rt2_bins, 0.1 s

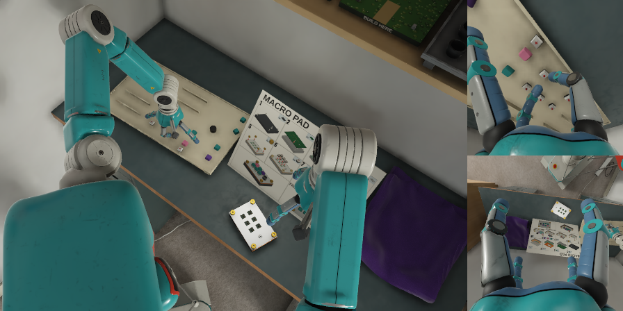R 418 35 559, 0 0 -100, -1 100 0, 126, tips 0 -73 123, 72 0 123, 0 72 123, -72 0 123. L 225 567 72, -1 0 -100, -69 -73 1, 17, tips 0 16 123, 96 0 109, 0 -15 123, -95 0 110. Base. Camera 194 -184 1245, 15 46 -88, 97 -25 4

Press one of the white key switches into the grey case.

0 128 128 128 128 128 128 0 128 128 128 128 128 128 128 128 128 128 128 128 129 129 123 128 128 113 218 128 128 128 128 128 128 128 128 128 128 128 128 128 128 128
